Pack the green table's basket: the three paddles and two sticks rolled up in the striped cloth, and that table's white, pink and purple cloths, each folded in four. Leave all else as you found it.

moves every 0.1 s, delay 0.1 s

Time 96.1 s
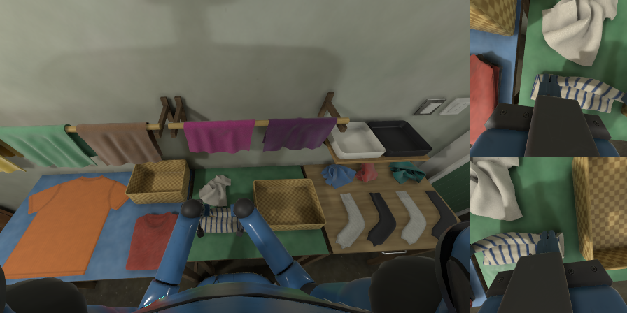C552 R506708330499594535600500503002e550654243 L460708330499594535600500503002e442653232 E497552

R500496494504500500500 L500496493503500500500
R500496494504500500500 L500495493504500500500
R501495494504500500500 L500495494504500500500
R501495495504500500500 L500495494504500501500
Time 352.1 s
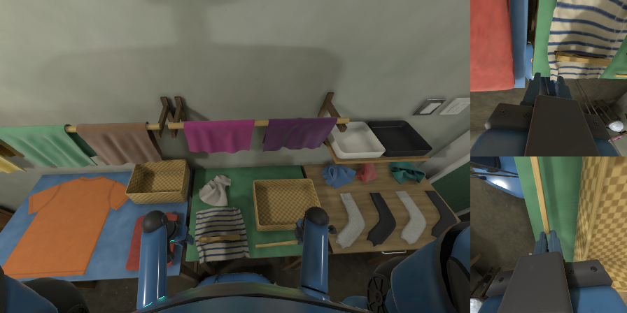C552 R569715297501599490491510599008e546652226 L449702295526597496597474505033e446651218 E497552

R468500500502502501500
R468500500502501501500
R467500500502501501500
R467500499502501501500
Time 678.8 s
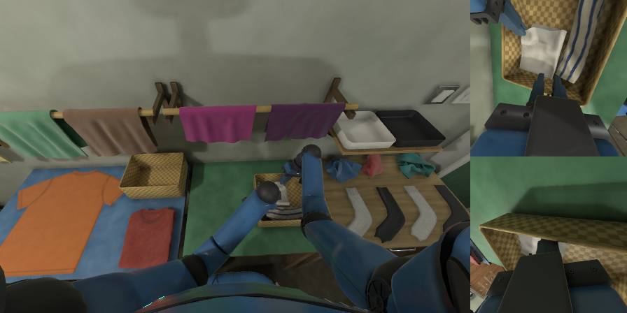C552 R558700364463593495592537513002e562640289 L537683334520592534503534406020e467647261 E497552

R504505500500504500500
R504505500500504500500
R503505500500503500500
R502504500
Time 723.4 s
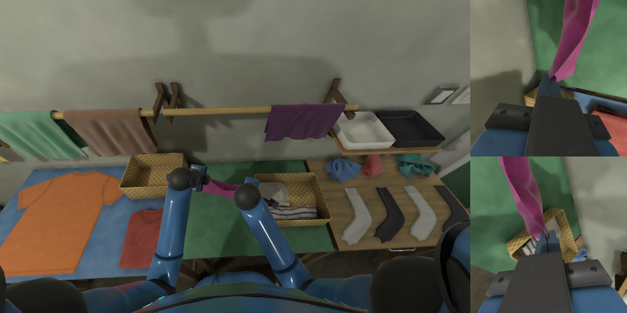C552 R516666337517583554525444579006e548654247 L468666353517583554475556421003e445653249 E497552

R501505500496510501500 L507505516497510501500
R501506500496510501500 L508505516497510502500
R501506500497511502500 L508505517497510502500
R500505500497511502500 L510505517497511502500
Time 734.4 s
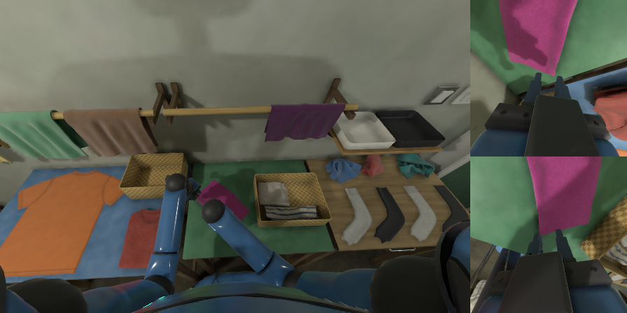C552 R490695311513598514566481573030e541653251 L453695345509595529435528429030e444653250 E497552

R509498510500488502504 L508498496497490497504
R510498512500487503500 L509498495497488496500
R511498513500486503505 L510498494496487496504
R511497514500484503500 L511498494496486496500
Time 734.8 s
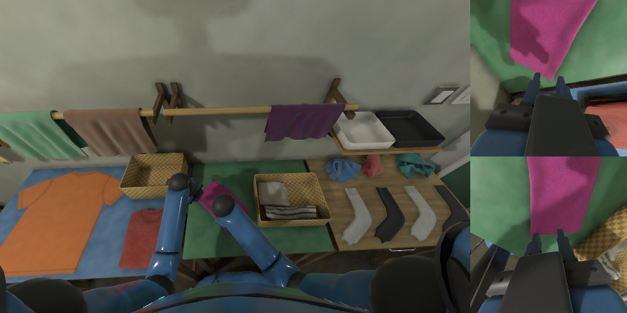C552 R494694316506599515552484584035e544653250 L456694343510596526450527418036e444653250 E497552

R511497515500483503500 L511498495496486496500
R510498515501484503500 L511498494496485496500
R510498515501484502504 L511498494496485496503
R509498515501483502500 L510498494495485496500
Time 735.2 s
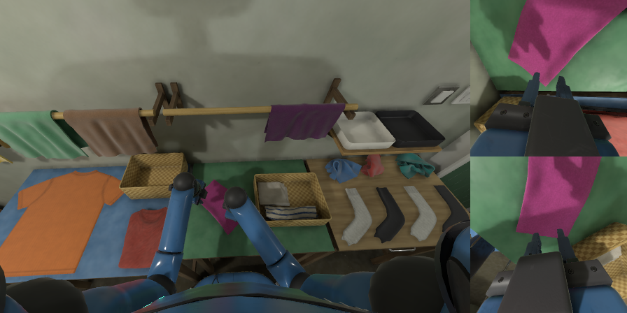C552 R499693323497599516529485594039e546653250 L461693341510597522472524407039e445653250 E497552

R506498515502483501500 L510498495496485497500
R504499514502484500500 L509499495496485497500
R502500513501485500500 L508500495496486497500
R500500513501485499500 L508500496497486497500
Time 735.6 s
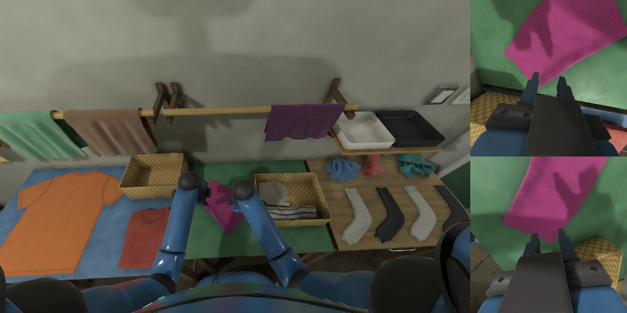C552 R501693329492598517505484599039e546653252 L465693338510598518495519402039e445653251 E497552

R498500514500485498503 L508500496497485497503
R496501514499484498500 L507501496497484497500
R494502514498483498500 L507503496497484497504
R493503514497483498500 L507504496497483496500
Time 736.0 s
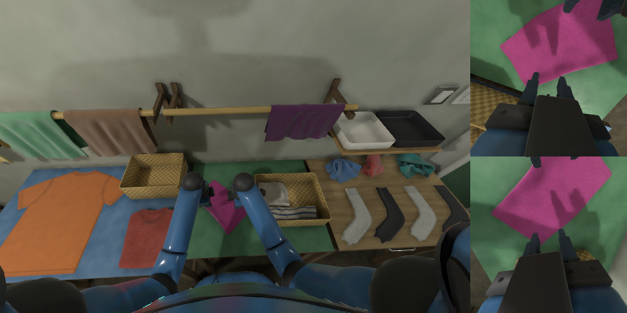C552 R500693335490599513480485597042e543652258 L469693337510598516520514403039e446653251 E497552

R492503514496483499500 L507504496497483496500
R492504514495483499500 L507504496496483497500
R492504514494483499500 L507504496496483498500
R492504513494484500500 L506504497497484498500
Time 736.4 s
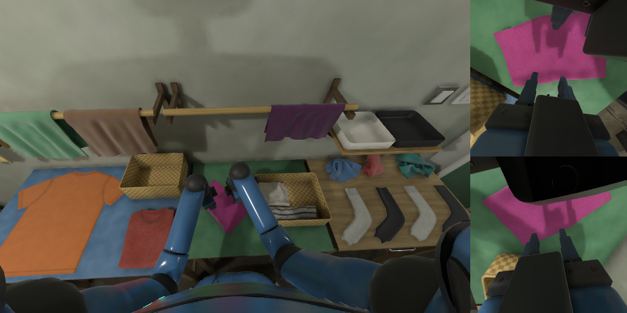C552 R497695342490599503454492589042e538649268 L472695335511598513545507411043e446653251 E497552

R492503512495486501503 L505504497498486498503
R492503511496487501500 L505503497498487498500
R493503509496488501500 L505503497498488498500
R494502507497491501500 L504502498498491498500
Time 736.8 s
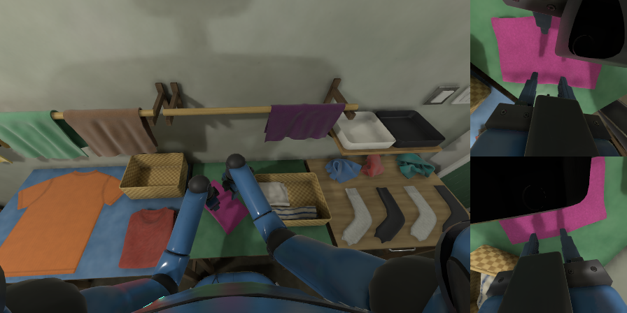C552 R493697347489599493436498577045e534645278 L474697334511599512564502423043e447653251 E497552

R496501506498493501500 L502502498498493499500
L501501499
R499499501500499500500 L501500500500499500500
hold
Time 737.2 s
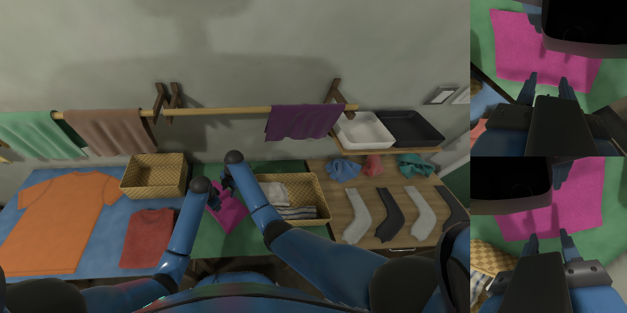C552 R492698349489599489430500571045e532642283 L475698333511599511570500429046e447653251 E497552

hold
hold
hold
R499507500 L498506499
R498514499 L497513498
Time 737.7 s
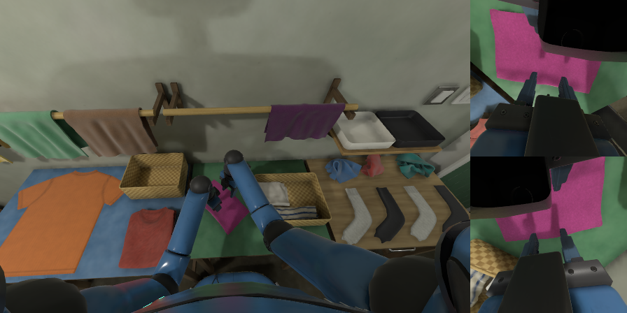C552 R491698349489599489430500571045e532642283 L475698333511599511570500429046e447653251 E497552

R497517498 L496517498
R496518498 L496518499
R497516499 L497516499
R498512499 L497512499
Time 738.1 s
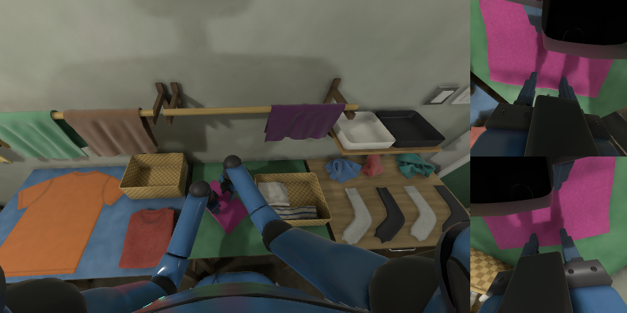C552 R490706349489599489429500571045e531642283 L474706332511599511570500429046e446653249 E497552

R499507499 L498506499
R500502500500500500500 L500502499500500500497
L500500499500500500496
R500499500 L500500500
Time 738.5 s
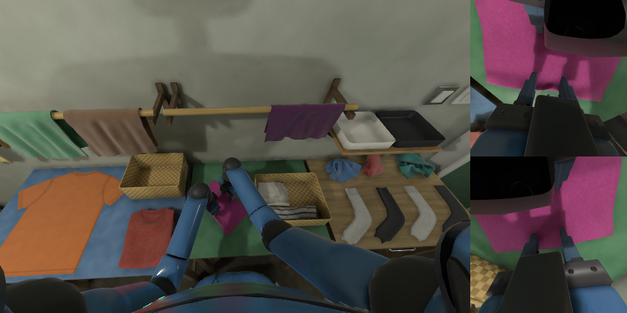C552 R490709349489599489429500571045e531642284 L473708332511599511570500429046e446653248 E497552

L500500500
L500500500500500500503
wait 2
R500500500
R500502500 L500501500
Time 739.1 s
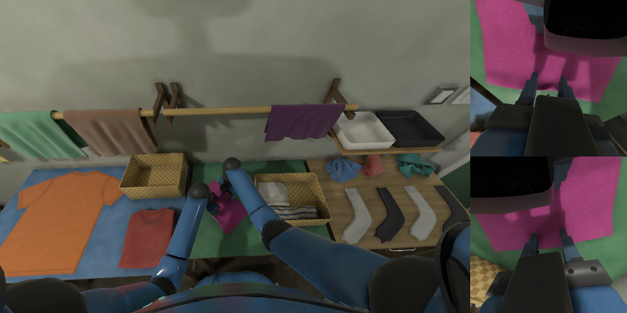C552 R490708349489599489429500571045e531642284 L473708332511599511570500429045e446653248 E497552

R500503499 L500502500
R500503499500500500497 L501502500
R500503499 L501502500
R500503499 L500503501
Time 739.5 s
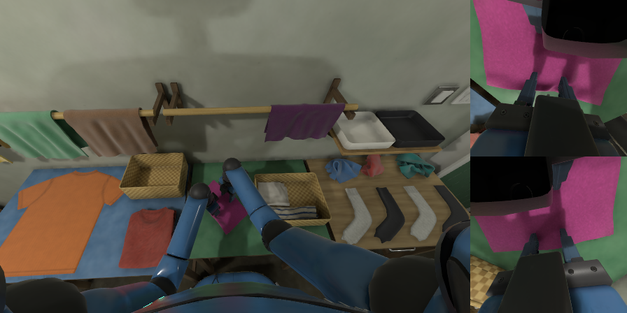C552 R490709349489599489429500571045e531642284 L473709332511599511570500429045e446653249 E497552

R500503499499500500491 L500503501500500500490
R499503500 L500503501500500500490
L500503501500500500490
hold
